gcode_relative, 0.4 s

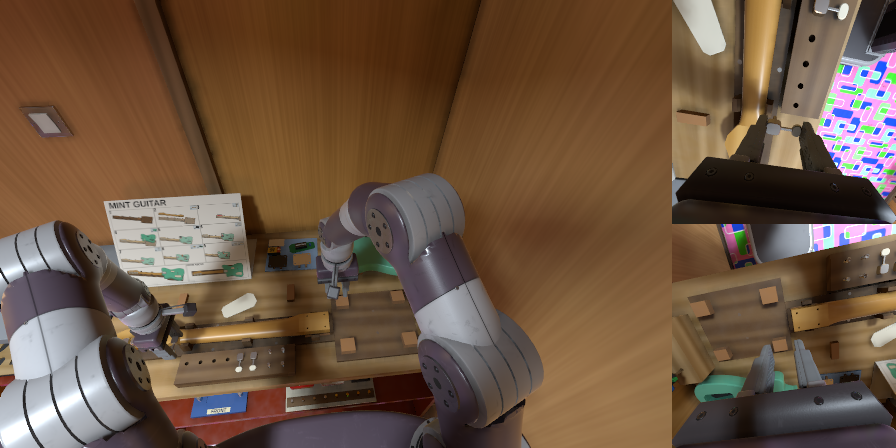R 434 -53 201, 1 0 -100, 0 100 0, 30. L 380 376 107, 0 -1 -100, -100 0 0, 46. Base. Camera 24 -7 841, 71 -8 -70, -10 -99 0

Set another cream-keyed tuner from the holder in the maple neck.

T1 G91 G1 X0.0 Y0.3 Z0.0
T2 G91 G1 X22.5 Y78.4 Z0.0 A0.0 B0.0 C0.0 S35.8
